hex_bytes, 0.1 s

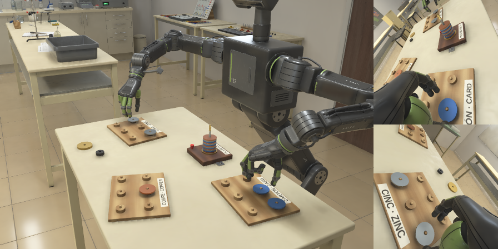R -226 547 1424, -2 100 -2, -39 -3 -92, 55, tips 15 11 124, 24 81 125, 6 82 125, -10 40 66, -22 39 60. L 217 544 894, -2 100 1, 84 2 -54, 55, tips 15 -12 125, 23 -81 125, 6 -82 125, -10 -40 66, -21 -39 59. Base. Camera 605, 0 39 92, 100 0 0

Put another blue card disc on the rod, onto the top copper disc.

8008008008008008006B480080080080080080080080080080080080080080080080C8048658008008006D8800800800800800800800800800800800800800800800800800800
